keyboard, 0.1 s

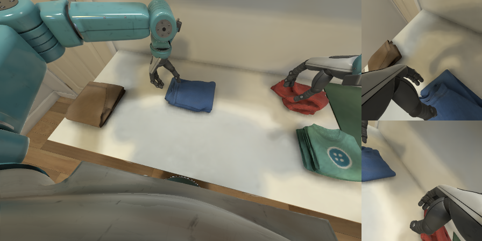R 356 290 262, 0 100 0, -5 0 100, 42, tips 15 19 124, 21 75 126, 4 75 125. L -48 373 381, 45 89 -10, 87 -46 -18, 70, tips 15 -5 124, 21 -89 125, 4 -89 125. Base. Head 12 62. Camera 451, 0 88 47, 100 0 0

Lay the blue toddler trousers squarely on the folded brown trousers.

R> x1 L> d1 f5 w1 j2 x1
